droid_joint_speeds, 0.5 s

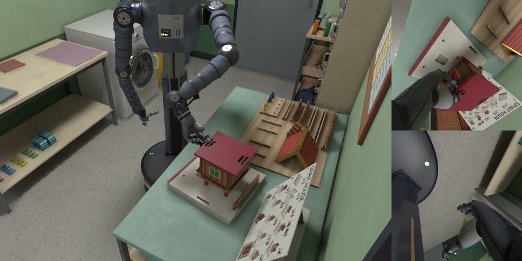R joints -6 14 -99 26 -84 31 -102, -157 -172 558, -63 68 -39, -27 -65 -71, 96, tips 15 -12 123, 21 106 124, 4 106 125, -13 107 122, -28 104 102. L joints 77 9 -106 65 -142 85 110, 683 159 1032, 75 66 -7, 9 1 100, 2, tips 15 -48 122, 23 -65 124, 6 -64 124, -10 -43 55, -22 -42 50. Torso joints 842. Base. Camera 1608 60 1821, -78 4 -62, 4 100 1

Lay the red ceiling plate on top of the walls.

[0.00, 0.00, 0.00, 0.00, 0.00, 0.00, 0.00, 0.00, 0.000, 0.000, 0.000, 0.000, 0.000, 0.000, 0.000, 0.000, 0.000, 0.000, 0.000, 0.000, 0.000, 0.000, 0.000, -0.02, -0.01, -0.01, -0.03, -0.01, -0.02, 0.00, 1.00, 0.000, 0.000, 0.000, 0.000, 0.000, 0.000, 0.000, 0.000, 0.000, 0.000, 0.000, 0.000, 0.000, 0.000, 0.000, 0.000, 0.000, 0.000, 0.000]
